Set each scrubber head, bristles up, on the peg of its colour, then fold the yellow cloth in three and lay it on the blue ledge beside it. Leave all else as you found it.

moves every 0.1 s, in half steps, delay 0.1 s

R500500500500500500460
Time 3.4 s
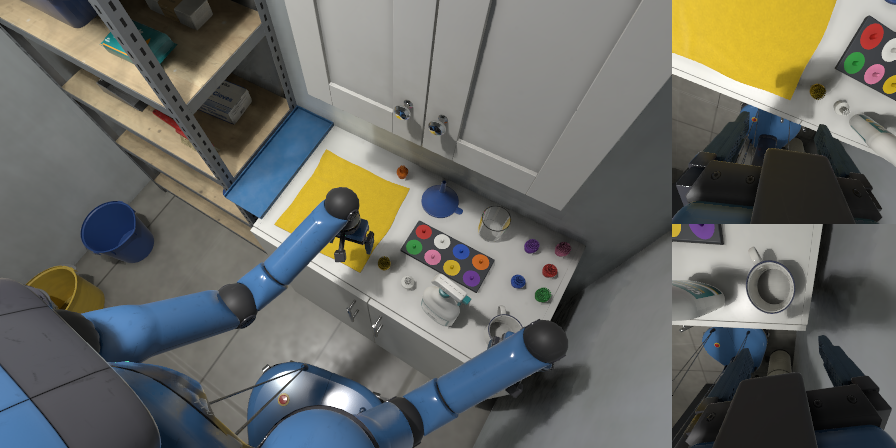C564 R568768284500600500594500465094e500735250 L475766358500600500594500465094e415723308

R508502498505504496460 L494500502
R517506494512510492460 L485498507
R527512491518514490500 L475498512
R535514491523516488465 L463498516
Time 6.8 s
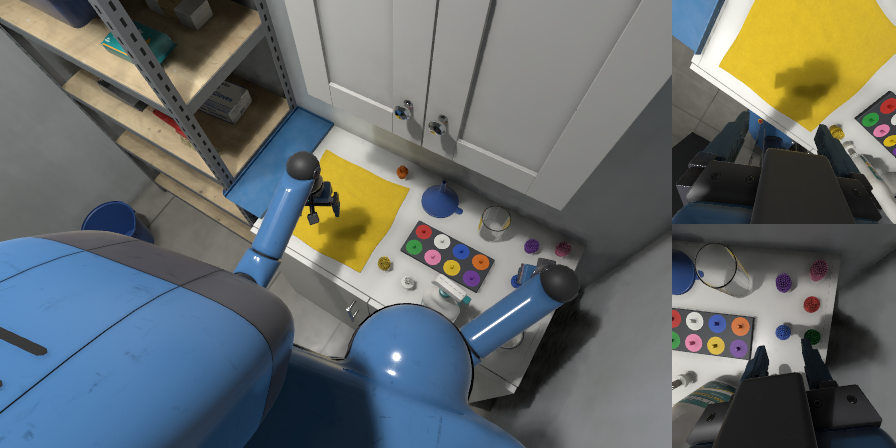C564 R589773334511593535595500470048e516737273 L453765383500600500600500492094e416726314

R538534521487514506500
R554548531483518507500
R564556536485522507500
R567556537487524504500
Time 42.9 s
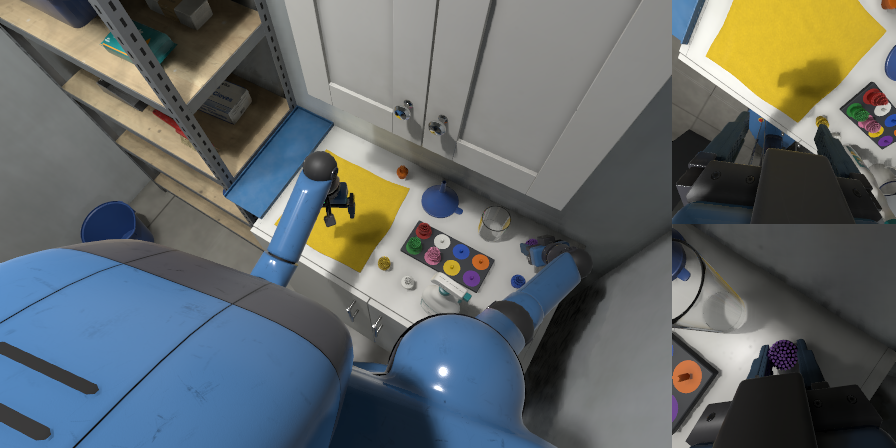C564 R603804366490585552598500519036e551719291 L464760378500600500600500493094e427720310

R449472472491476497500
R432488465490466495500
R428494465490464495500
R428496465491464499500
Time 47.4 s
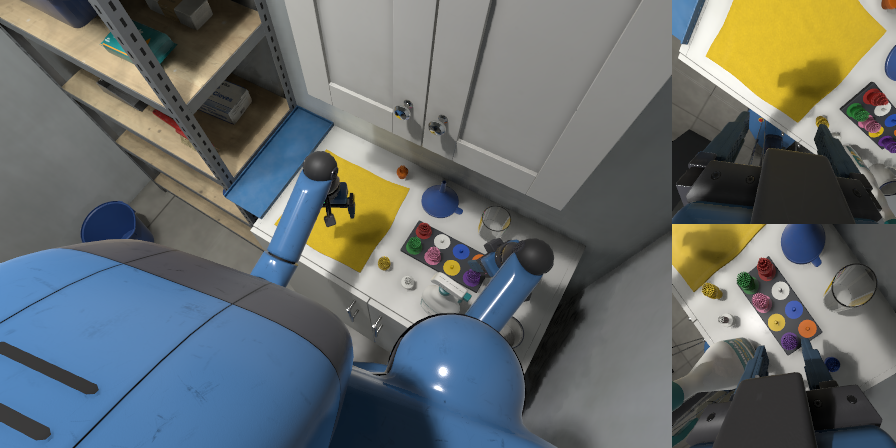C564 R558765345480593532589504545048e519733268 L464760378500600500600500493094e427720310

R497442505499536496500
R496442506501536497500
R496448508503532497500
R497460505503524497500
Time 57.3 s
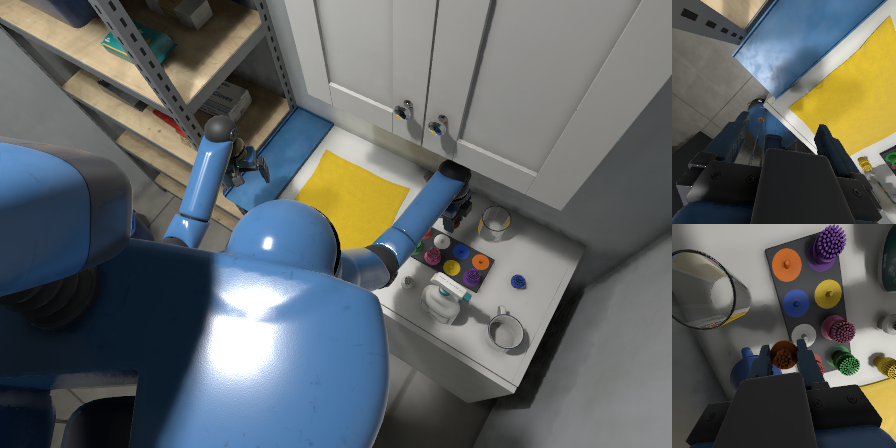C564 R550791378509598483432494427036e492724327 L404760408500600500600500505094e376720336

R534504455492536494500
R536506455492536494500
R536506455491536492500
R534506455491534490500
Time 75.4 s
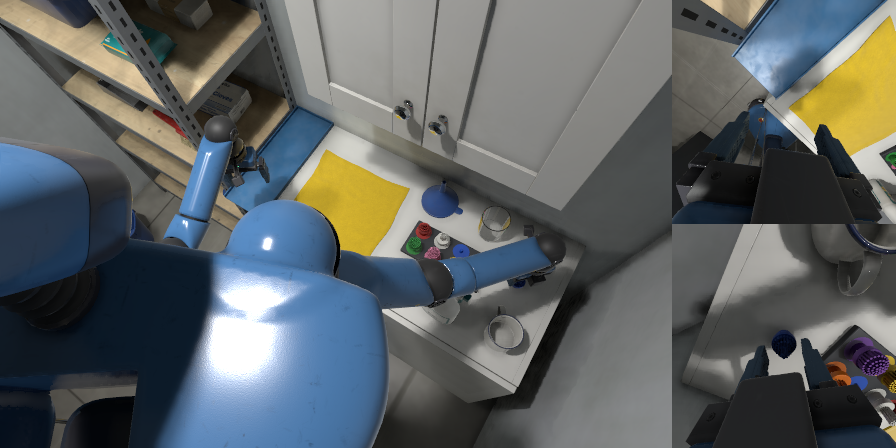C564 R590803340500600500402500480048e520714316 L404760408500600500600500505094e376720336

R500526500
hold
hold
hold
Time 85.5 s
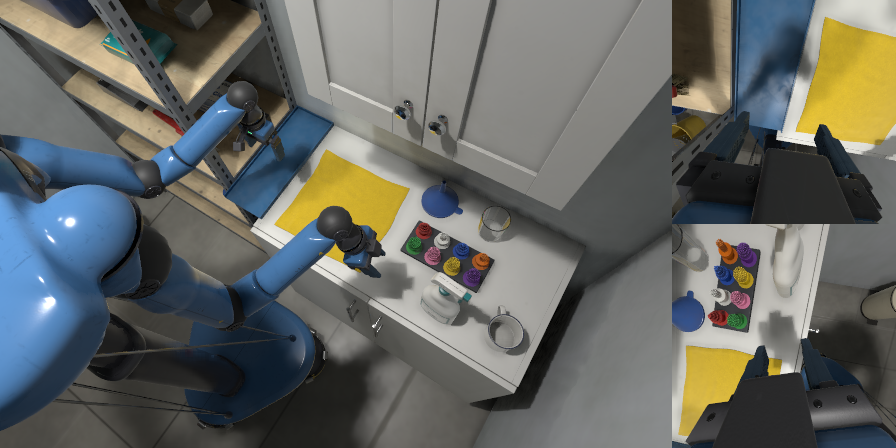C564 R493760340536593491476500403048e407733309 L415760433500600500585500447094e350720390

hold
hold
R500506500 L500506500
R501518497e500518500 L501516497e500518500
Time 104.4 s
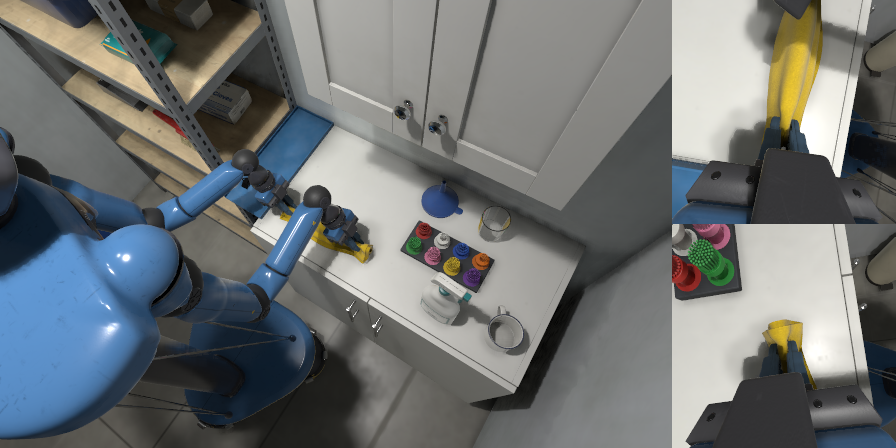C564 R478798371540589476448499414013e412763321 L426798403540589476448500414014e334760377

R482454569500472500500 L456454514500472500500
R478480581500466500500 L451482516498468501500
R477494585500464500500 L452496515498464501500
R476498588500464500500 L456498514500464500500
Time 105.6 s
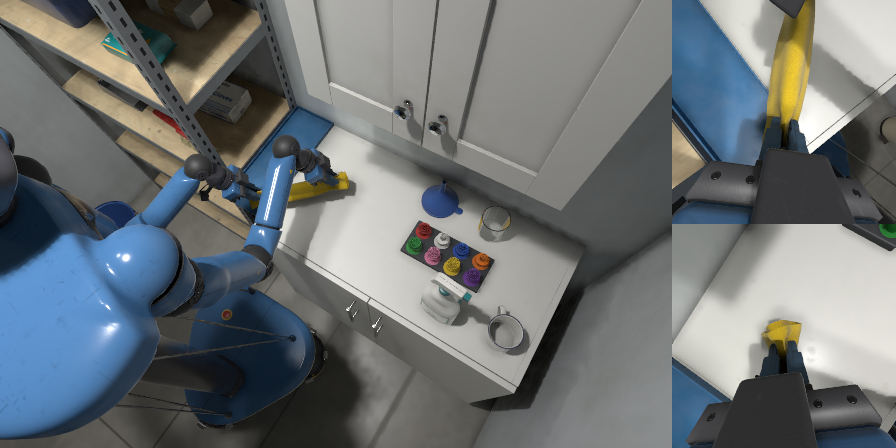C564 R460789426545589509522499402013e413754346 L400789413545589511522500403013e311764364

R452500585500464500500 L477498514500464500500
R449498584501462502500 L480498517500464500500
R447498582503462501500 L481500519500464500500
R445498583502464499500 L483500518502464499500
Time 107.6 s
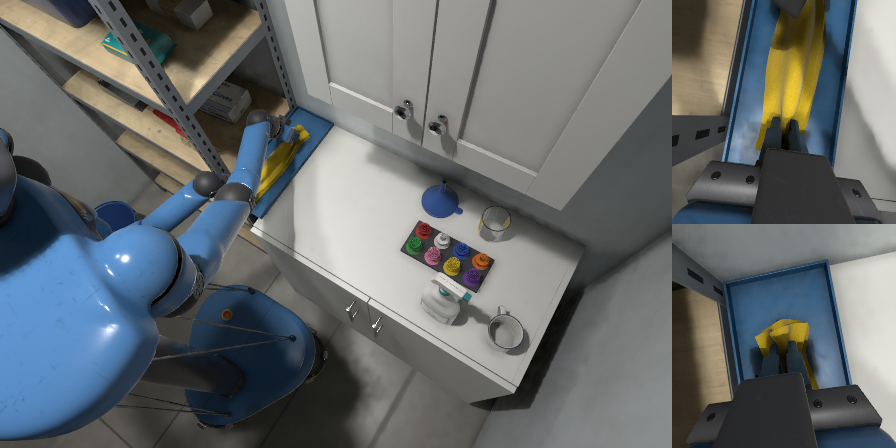C564 R425803476526588539583500444013e406731377 L392803426526588540583501444013e309764362

hold
L500502500
hold
R500500500 L500500500
hold
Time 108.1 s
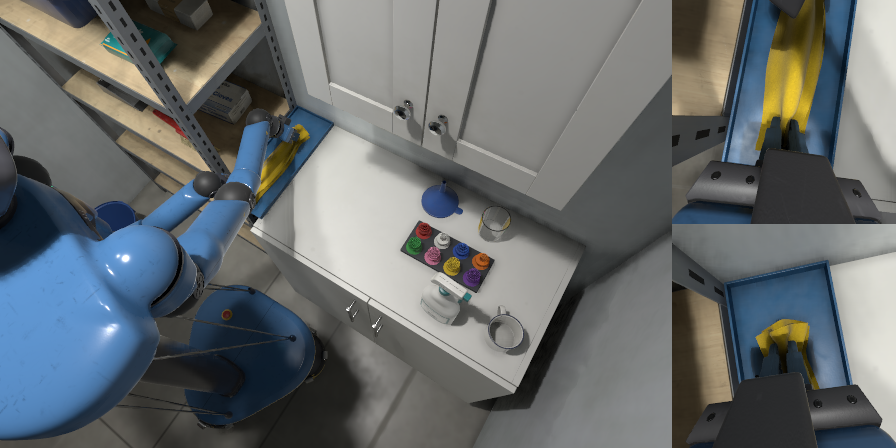C564 R425803477526588539583500444013e406731377 L392803426526588540583501445013e309764362

hold
hold
hold
R500500500 L500500500
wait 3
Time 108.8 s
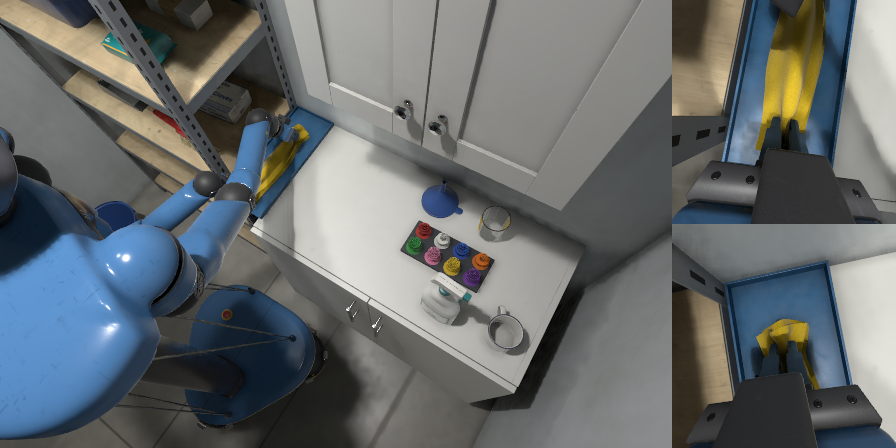C564 R425803477526588539583500444013e406731376 L392803426526588540583501444013e309764362

R500500500500500500540 L500500500500500500540
R500500500500500500540 L500500500500500500540
R500500500500500500540 L500500500500500500540
R501500502500498500540 L500500500500498500540
R501500502500498500540 L500500500500498500540
R500500500500500500540 L500500500500500500540
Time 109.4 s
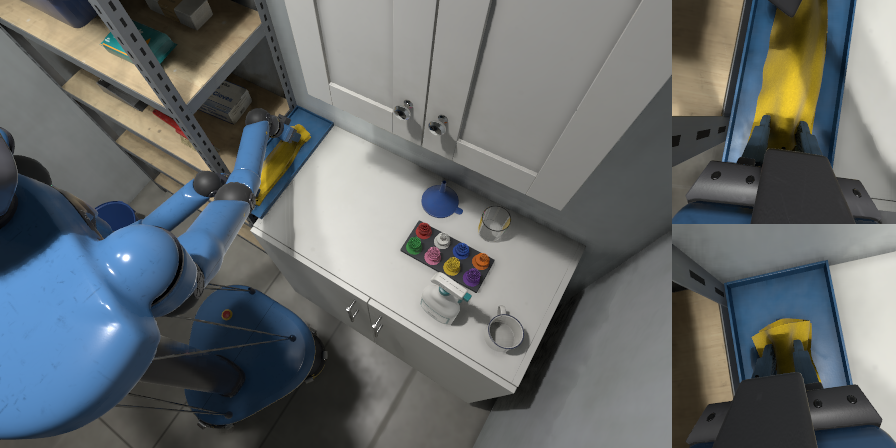C564 R425803477526588539583500444042e406731377 L392803426526588540583501445053e309764362

R500500500500500500537
hold
hold
hold
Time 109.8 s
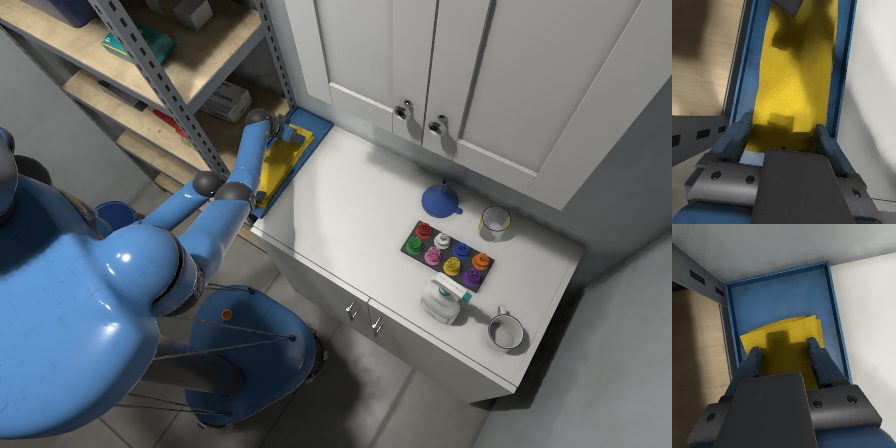C564 R425803477526588539583500444079e406730377 L392803426526588540583501444086e309764362

hold
hold
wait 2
R499494498 L500498500
R503472497 L500484500498500501500
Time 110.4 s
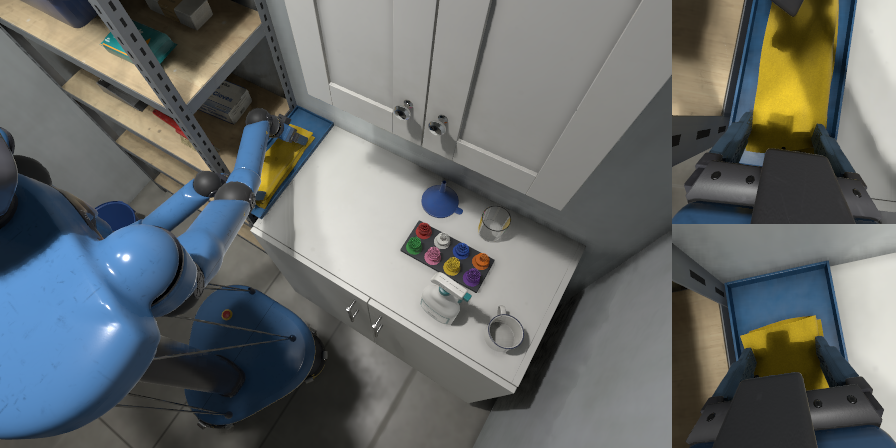C564 R425802477526588539583500444086e406731376 L392803426526588540583501444086e309764362

R508448491499498503500 L499466498
R517432474497500503500 L499446496
R528432451493500504500 L495434491499500503500
R542444429493500504500 L483440474494500506500
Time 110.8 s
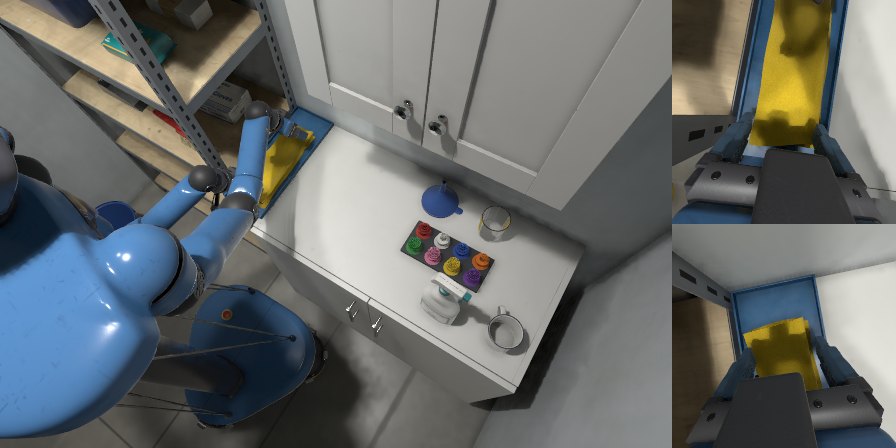C564 R429789471524590537583501444086e408738369 L391792425525589539583501444086e311764363

R553458416495500504500 L473452454492500507500
R554464413498500501500 L466462448497500503500
R553464418503500497500 L467466450501500497500
R545468431504500494500 L472474461505500496500
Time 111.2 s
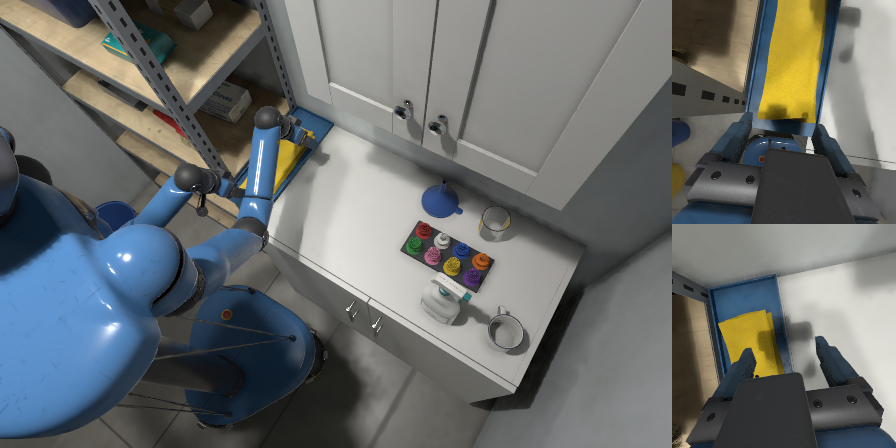C564 R440780452523590537583501445086e412749355 L384783415524590536583500444086e306764361

R533476452504500494500 L481482475507500496500
R517490475503502497500 L492492490
L499498498
R503502501
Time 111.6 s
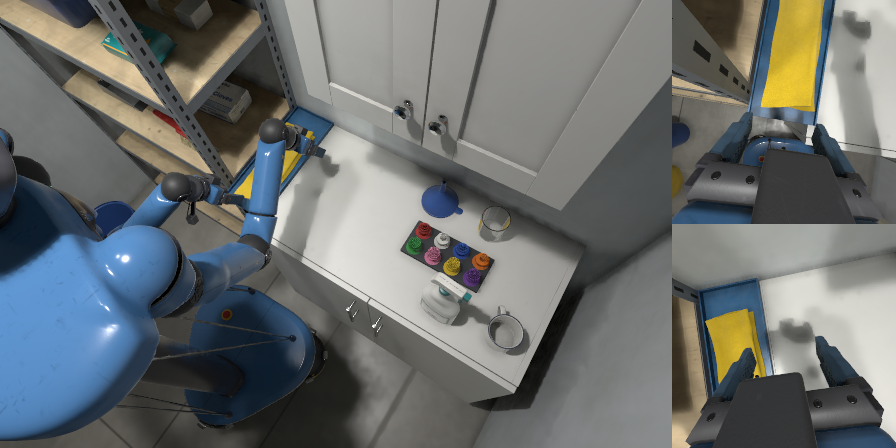C564 R444777445526588539583501444086e412753350 L382780411526588539583500444086e301764359

hold
hold
hold
hold
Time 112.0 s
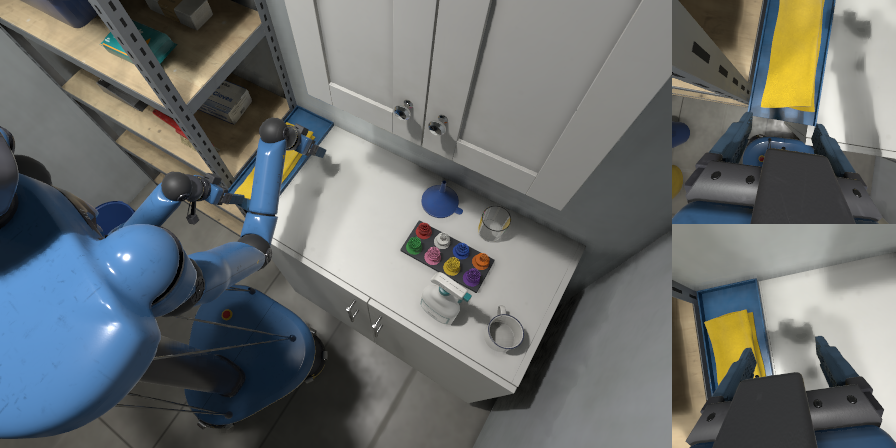C564 R445777446526589539583500444086e412752350 L382780411526588539583501444086e301764359

hold
hold
hold
hold
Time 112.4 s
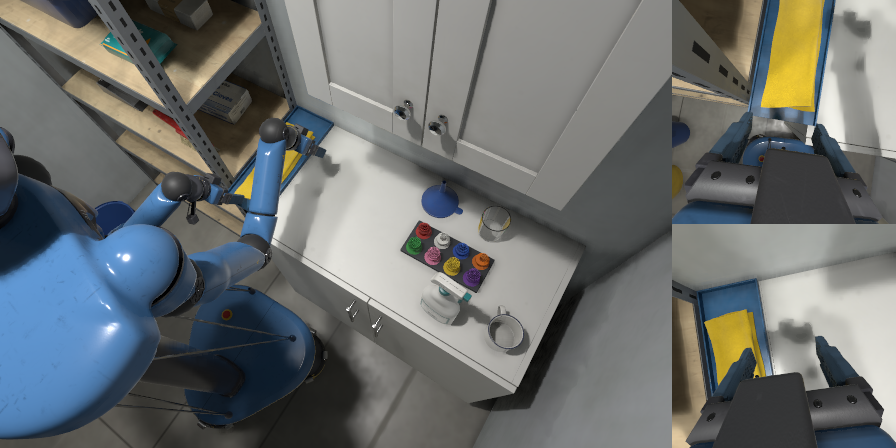C564 R445777446526589539583500444086e412752350 L382780411526588539583501444086e301764359

hold
hold
hold
hold
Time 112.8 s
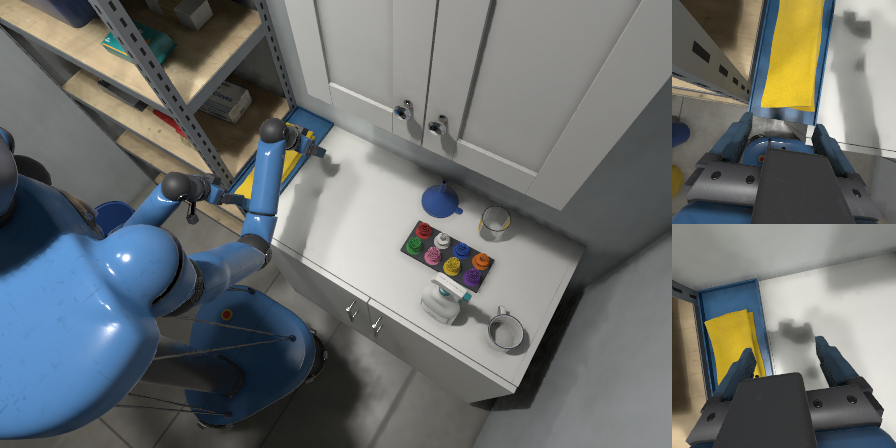C564 R445777446526589539583500444086e412752350 L382780411526588539583501444086e301764359

hold
hold
hold
hold
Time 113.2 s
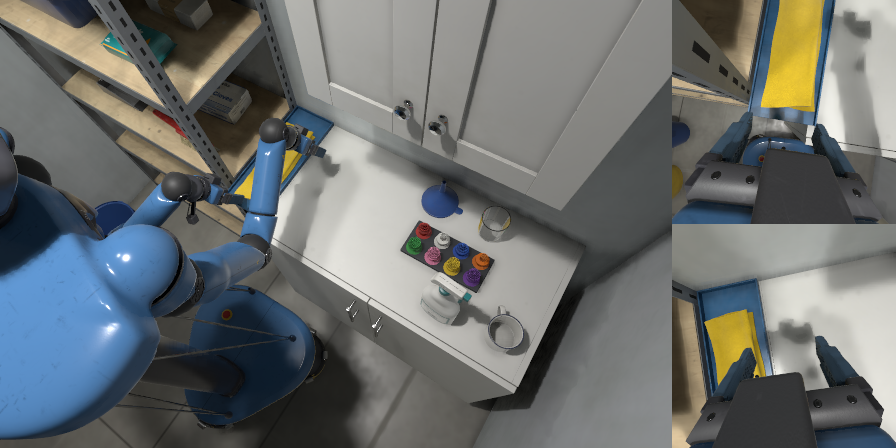C564 R445777446526589539583500444086e412752350 L382780411526588539583501444086e301764359

done
